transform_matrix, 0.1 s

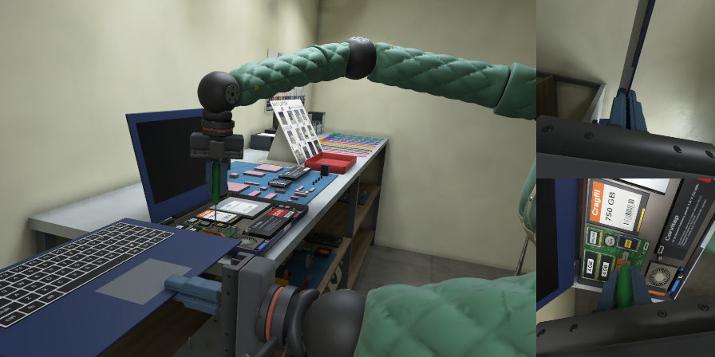R 808 237 106, 0 -1 -100, -89 -46 0, 17. L 654 613 89, 100 0 0, 0 0 100, 3. Base. Camera 392 999 343, 35 -91 -23, -93 -37 6
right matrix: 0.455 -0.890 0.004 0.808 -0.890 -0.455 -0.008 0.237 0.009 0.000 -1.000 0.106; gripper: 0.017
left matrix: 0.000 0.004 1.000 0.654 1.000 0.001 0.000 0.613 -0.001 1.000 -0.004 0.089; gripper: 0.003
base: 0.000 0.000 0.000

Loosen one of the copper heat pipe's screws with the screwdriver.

right matrix: 0.842 -0.540 -0.001 0.808 -0.540 -0.842 0.001 0.237 -0.001 0.000 -1.000 0.103; gripper: 0.000
left matrix: -0.001 -0.007 1.000 0.654 1.000 0.002 0.001 0.613 -0.002 1.000 0.007 0.089; gripper: 0.000
